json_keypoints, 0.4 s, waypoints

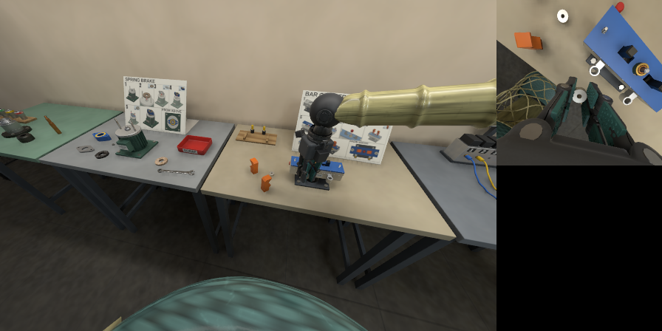R 585 -78 120, 1 0 -100, 43 -90 0, 21. Base. Camera 131 20 532, 72 18 -67, 24 -97 0
{"arm": {"points": [583.9, -78.3, 239.8, 576.0, -59.4, 119.8, 593.5, -96.2, 119.8]}, "base": [0.0, 0.0, 0.000]}

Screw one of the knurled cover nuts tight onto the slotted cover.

{"arm": {"points": [640.1, -153.3, 278.0, 636.3, -144.3, 158.0, 644.9, -162.3, 158.0]}, "base": [0.1, 0.0, 0.000]}
